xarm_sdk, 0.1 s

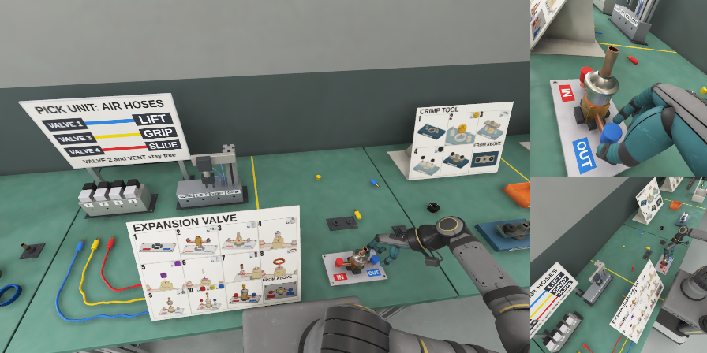R 287 -220 53, -27 31 -91, 75 66 0, 19, tips 12 17 105, 13 61 105, 6 36 60. Base. Camera 18 149 738, 69 -7 -72, -11 -99 0
arm.set_servo_cartesian([286.6, -220.0, 53.2, 179.8, -23.9, 131.5])
arm.set_gripper_position(198)
arm.move_thumb(12.1, 17.4, 104.6)
arm.move_index(12.6, 61.2, 105.5)
arm.move_middle(5.7, 36.4, 59.6)
base.move(0.0, 0.0, 0.0)

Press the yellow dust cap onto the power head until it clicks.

arm.set_servo_cartesian([286.9, -220.4, 58.0, 179.8, -23.9, 131.5])
arm.set_gripper_position(202)
arm.move_thumb(12.2, 16.9, 104.6)
arm.move_index(12.6, 61.4, 105.5)
arm.move_middle(5.3, 36.6, 61.2)
base.move(0.0, 0.1, 0.0)
